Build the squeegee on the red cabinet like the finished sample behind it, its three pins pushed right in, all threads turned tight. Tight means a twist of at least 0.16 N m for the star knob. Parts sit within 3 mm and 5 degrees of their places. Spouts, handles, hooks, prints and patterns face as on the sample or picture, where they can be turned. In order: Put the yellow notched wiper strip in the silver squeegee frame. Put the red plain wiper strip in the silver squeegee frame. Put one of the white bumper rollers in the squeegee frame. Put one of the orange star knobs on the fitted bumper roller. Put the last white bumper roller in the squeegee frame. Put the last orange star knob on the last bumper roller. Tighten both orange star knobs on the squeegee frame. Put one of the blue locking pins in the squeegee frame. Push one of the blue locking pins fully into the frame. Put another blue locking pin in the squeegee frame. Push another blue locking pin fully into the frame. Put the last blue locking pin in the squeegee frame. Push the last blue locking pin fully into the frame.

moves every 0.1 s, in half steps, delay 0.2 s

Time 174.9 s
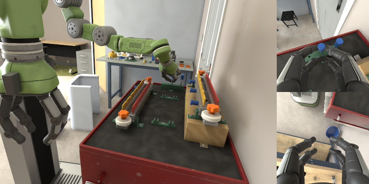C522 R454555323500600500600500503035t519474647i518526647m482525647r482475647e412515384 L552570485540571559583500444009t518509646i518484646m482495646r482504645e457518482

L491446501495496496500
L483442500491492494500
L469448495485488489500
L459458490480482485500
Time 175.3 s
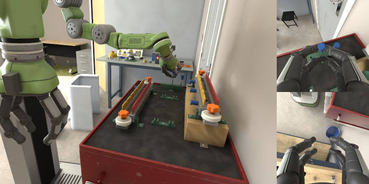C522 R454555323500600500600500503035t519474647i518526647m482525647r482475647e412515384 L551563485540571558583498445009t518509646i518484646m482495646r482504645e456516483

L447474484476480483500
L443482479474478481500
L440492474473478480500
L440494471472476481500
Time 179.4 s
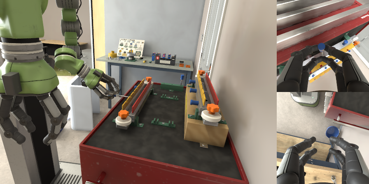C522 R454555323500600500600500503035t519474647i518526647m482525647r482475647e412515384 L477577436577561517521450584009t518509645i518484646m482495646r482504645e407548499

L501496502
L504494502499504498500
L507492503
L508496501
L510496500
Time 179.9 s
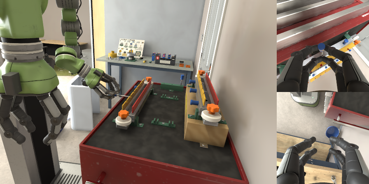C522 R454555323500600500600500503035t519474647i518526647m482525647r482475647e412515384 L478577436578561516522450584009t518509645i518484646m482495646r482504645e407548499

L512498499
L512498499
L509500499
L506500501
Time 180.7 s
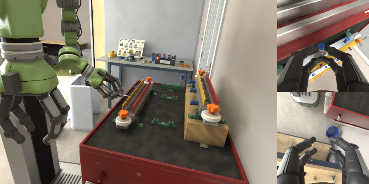C522 R454555323500600500600500503035t519474647i518526647m482525647r482475647e412515384 L481576435578561515522450584009t519508645i518484646m482495646r482504645e407548498

L507498500
L516498498
L528498495t500473484
L539498492
L545498490
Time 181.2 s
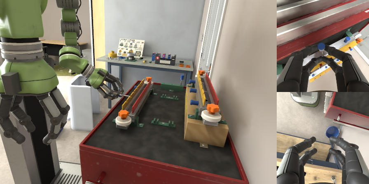C522 R454555323500600500600500503035t519474647i518526647m482525647r482475647e412515384 L482576435578561516522450584009t519508645i518484646m482495646r482504645e408548497

L547498491
L544498493
L535498494t499479489i500532484m500529481r500471481
Lt500493497i500512496m500511495r500489495
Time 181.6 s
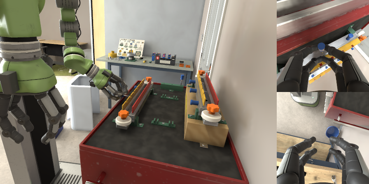C522 R453555323500600500600500503035t519474647i518526647m482525647r482475647e412515384 L488576433577561516522450584009t519508645i518484646m482495646r482504645e410547494

L510498500t500501500i500500501m500499500r500501500
L505498504t500501500i500499500
L501500504t500502500i500499500m500499500r500501500
L496500505t500502499i500499499m500499499r500501499
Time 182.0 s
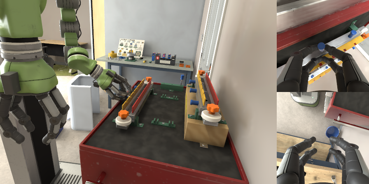C522 R453555323500600500600500503035t519474647i518526647m482525647r482475647e412515384 L491576432578561516522450584011t520510646i518482646m482494646r482505646e411547492

L492500503t500506500i500496500m500494500r500506500
L484500502t499507501i500493500m500490500r500512500
L477502502t499499501i500502500m500502501r500498501
L473502504t499497501m500504501r500496501
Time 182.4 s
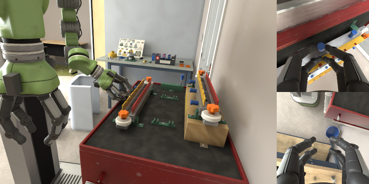C522 R454555323499600500600501503035t519474647i518526647m482525647r482475647e412515384 L492576432578561515522450584017t520513645i518480646m482491646r482508646e411547493

L475500506i500505500m500504500r500495500
L479500505t500501500i500505500m500506500r500494500
L483500504i500504501m500505500
L488500504i500505500m500505500r500496500
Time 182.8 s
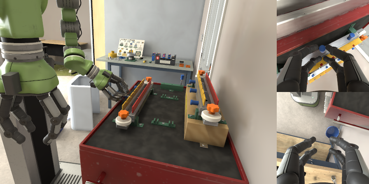C522 R454555323500600500600500503035t519474647i518526647m482525647r482475647e412515384 L487577433578561515522450584017t519514647i518481646m482491647r482509647e409548495

L493498505i500505500
Li500506500
L500498503i500505500
L501500502i500505500
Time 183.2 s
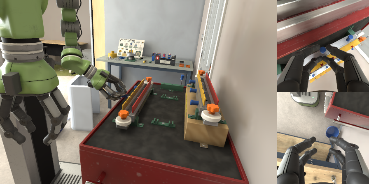C522 R454555323500600500600500503035t519474647i518526647m482525647r482475647e412515384 L484577433578561515522450584014t519515647i518486647m482493648r482507648e409548496

L503500500i500506500
Li500506500
L503498500t500496499i500505498m500508497r500492497
L510498500t500486494i500517490m500521489r500479489
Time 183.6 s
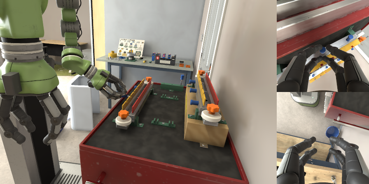C522 R454555323500600500600500503035t519474647i518526647m482525647r482475647e412515384 L485577433578561515522450584008t519515647i518491647m482493648r482507648e409548495

L520496498t500477489i500530480m500534478r500466478
L534494493t500474485i500535474m500541468r500459468
L548490488
L552490487t499477486i500532477
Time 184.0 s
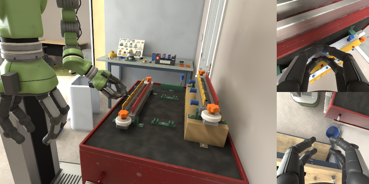C522 R453555323500600500600500503035t519474647i518526647m482525647r482475647e412515384 L486578433577561516522450584000t519509644i518498644m482495647r482505647e409548495

L543496491
L530498493t500503502i500495504m500501500r500499500
Li500495504m500502499r500497499
L519494499t500491496i500509497m500519490r500481490
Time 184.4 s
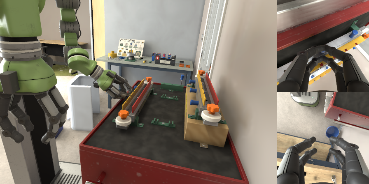C522 R453555323500600500600500503035t519474647i518526647m482525647r482475647e412515384 L492577431577562516522450584000t519509645i518500642m482495647r482505647e412547491

Lt500478488i500522486m500534477r500466477
Lt499472483i500530478m500541468r500459468
L514494500502506499500
L508494501506508501500i500529480m500540469
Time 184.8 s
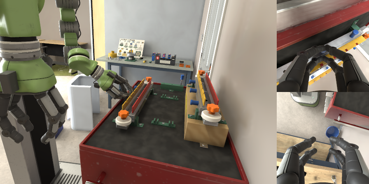C522 R453555323500600500600500503035t519474647i518526647m482525647r482475647e412515384 L492577431577562516522450584000t519510645i518500642m482495647r482505647e412547490

L501490504512512503500
L491486509517516507500t500475485i500528480m500539470r500461470
L487478519523520511500t500483490i500518489m500528481r500472480
L487468529525522514500t500499498i500495501m500503495r500497495
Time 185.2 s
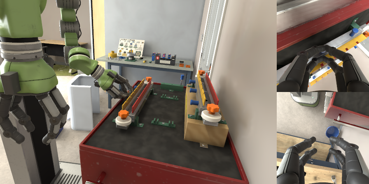C522 R454555323500600500600500503035t519474647i518526647m482525647r482475647e412515384 L492576432576562516527447581000t518510645i518501641m482496646r482505647e412547491

L492454537528522515500t500511501i500478505m500484500r500516500
L500446542529522516500t500512502i500477505m500482501r500517501
L510446545529522516500
L520450545529522516500t500505501
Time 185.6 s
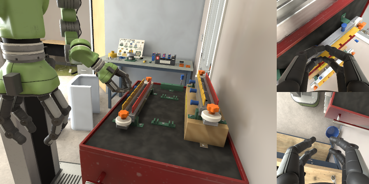C522 R454555323500600500600500503035t519474647i518526647m482525647r482475647e412515384 L490569437572567516545437563008t519515645i518491644m482489645r482511645e411544495

L530460545529522516500
L539468544529522516500
L547478545528522515500
L553482543528520515500
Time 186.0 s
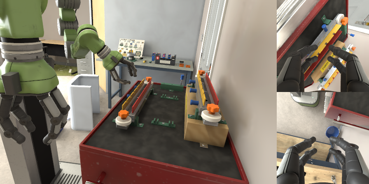C522 R454555323500600500600500503035t519474647i518526647m482525647r482475647e412515384 L494560445567572518560433544029t519523647i518478646m482478647r482522647e412540495

Re500502500 L556484544528520515500e529474489
L556484544528522515500
L556484544528524515500
L556486544528522515500
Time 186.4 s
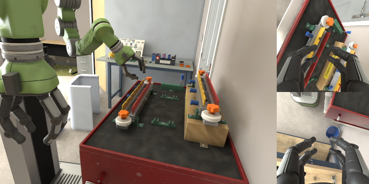C522 R454555323500600500600500503035t519474647i518526647m482525647r482475647e412515384 L505557454562575523572434521029t519523647i518478647m482477647r482522647e417536494

L556482544528522515500
L556484544528522515500
L555486542528522515500
L555490539526522516500
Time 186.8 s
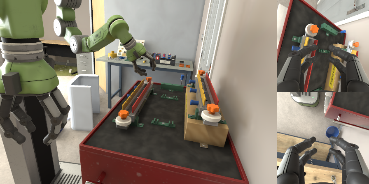C522 R454555323500600500600500503035t519474647i518526647m482525647r482475647e412515384 L517554463557577528581441496029t519523647i518478647m482477647r482522647e424531491

L557498535526522516500
L561506530528522515500
L562516525528522515500
L563522519528524515500
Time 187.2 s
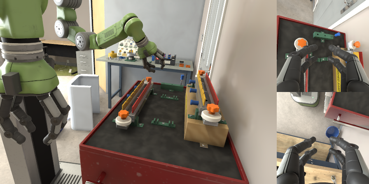C522 R454555323500600500600500503035t519474647i518526647m482525647r482475647e412515384 L529552471553577535585454472029t519523647i518478647m482477647r482522647e433527489

L562524517528524515500
L562524517528522515500
L562526517527522513500
L562526517525524514500
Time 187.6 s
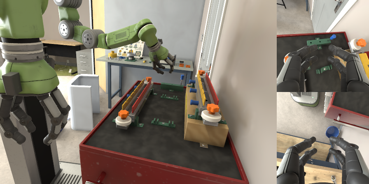C522 R454555323500600500600500503035t519474647i518526647m482525647r482475647e412515384 L542556475550576542583472451029t519523647i518478647m482477647r482522647e444523486

L556524516524522513500
L548518512520518510500
L533514508515512507500
L519508506508508504500
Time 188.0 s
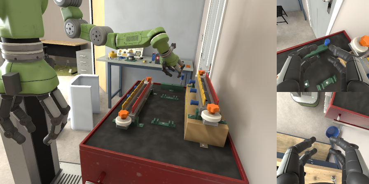C522 R454555323500600500600500503035t519474647i518526647m482525647r482475647e412515384 L555562479549572548576492435029t519523647i518478647m482477647r482522647e455518483

L507504503504506502500
hold
L497498502
hold
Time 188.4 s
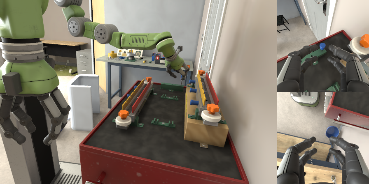C522 R454555323500600500600500503035t519474647i518526647m482525647r482475647e412515384 L561564480549571551572500430029t519523647i518478647m482477647r482522647e460516482

hold
hold
L502506506
L504516509
L506524515
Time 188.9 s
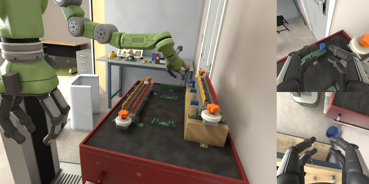C522 R454555323500600500600500503035t519474647i518526647m482525647r482475647e412515384 L560564480550571550571500430029t519523647i518478647m482477647r482522647e459516482

L506526515
L504520512
L500512507t500497500i500503500m500503500r500497500
L498506504t500495500i500505500m500505500r500494500
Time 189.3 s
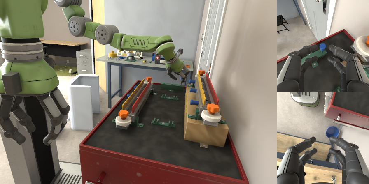C522 R454555323500600500600500503035t519474647i518526647m482525647r482475647e412515384 L562568482549571550571500430029t519523647i518478647m482477647r482522647e461517482

Lt500495500m500505500
L500502503t500495500i500505500m500505500r500494500
Lt500495500i500505500m500505500r500494500
Lt500495500i500505500m500505500r500494500
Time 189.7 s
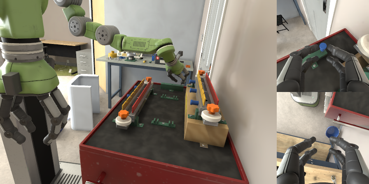C522 R454555323500600500600500503035t519474647i518526647m482525647r482475647e412515384 L562570482550571550571500430021t519518647i518481647m482481647r482518647e461517483

L497496502t500495500i500505500m500505500r500494500
L497498502t500500499i500500499m500505500r500494500
Lm500505500r500494500
Lt500500499i500500499m500505499r500494499
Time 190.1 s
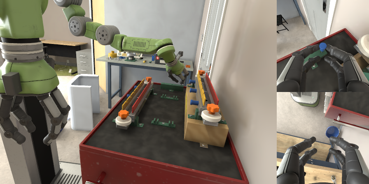C522 R454555323500600500600500503035t519474647i518526647m482525647r482475647e412515384 L563571483550571550571500430013t519514647i518485647m482487647r482511647e461517483

L497496502m500506500
Lm500501499r500498499
Lt500489495i500516493m500516492r500484491
Lt500479489i500531484m500530481r500470480
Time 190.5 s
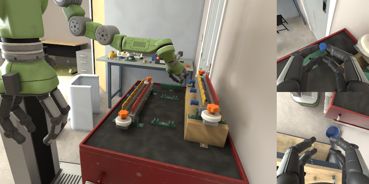C522 R454555323500600500600500503035t519474647i518526647m482525647r482475647e412515384 L563571482550571550571500430015t519515646i518484646m482492647r482506647e461517483

Lt500472484i500539475m500538472r500462471
Li500538476
L498492501t500474485
L498482501
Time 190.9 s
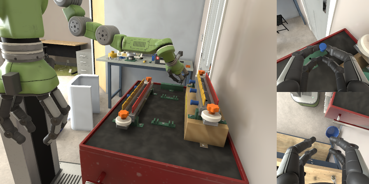C522 R454555323500600500600500503035t519474647i518526647m482525647r482475647e412515384 L562570483550571550571500430009t519512645i518487645m482494645r482503645e461517483

L497468502
L495454503499498498500
L491444501495494496500
L482440498489492495500
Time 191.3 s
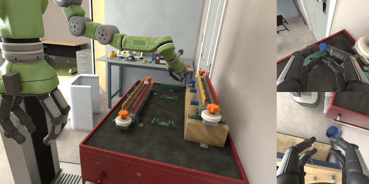C522 R454555323500600500600500503035t519474647i518526647m482525647r482475647e412515384 L563567482550571550571500430009t519512645i518487645m482494645r482503645e461517483

L467448492484486494500
L457460484478480493500
L447474477474476491500
L441484469470474489500
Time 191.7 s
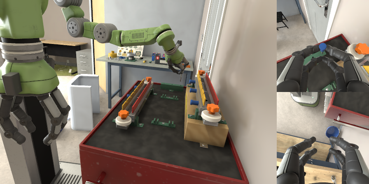C522 R454555323500600500600500503035t519474647i518526647m482525647r482475647e412515384 L558555481549573548576491436009t519512645i518487645m482494645r482503645e457515484

L436492465470472489500
L436494465470472489500
L434496463470474489500
L434496463470474489500
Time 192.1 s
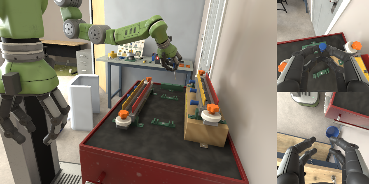C522 R454555323500600500600500503035t519474647i518526647m482525647r482475647e412515384 L546552474547579541585474454009t519512645i518487645m482494645r482503645e449519484

L434498463471474491500
L433500462471472491500
L433502462470472489500
L432502460470474489500
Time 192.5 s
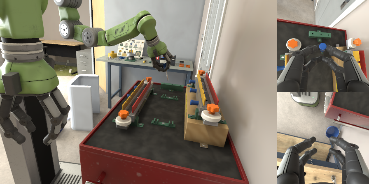C522 R454555323500600500600500503035t519474647i518526647m482525647r482475647e412515384 L535552467547582533588461474009t519512645i518487645m482494645r482503645e442522485

L432502460469474490500
L433500457469474490500
L433502457470474489500
L431504456471474491500
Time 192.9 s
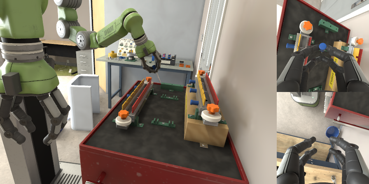C522 R454555323500600500600500503035t519474647i518526647m482525647r482475647e412515384 L520552457548585523587450503009t519512645i518487645m482494645r482503645e431528487

L433506454471474491500
L432506453470474489500
L433508452470474489500
L433510452470474489500
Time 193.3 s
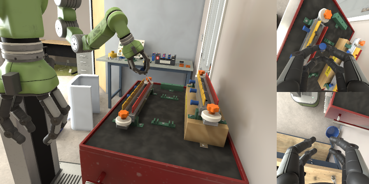C522 R454555323500600500600500503035t519474647i518526647m482525647r482475647e412515384 L508553448551585515581447526009t519512645i518487645m482494645r482503645e425531488

L435510451470474489500
L436512448470474489500
L436514445470476489500
L436514445469476490500
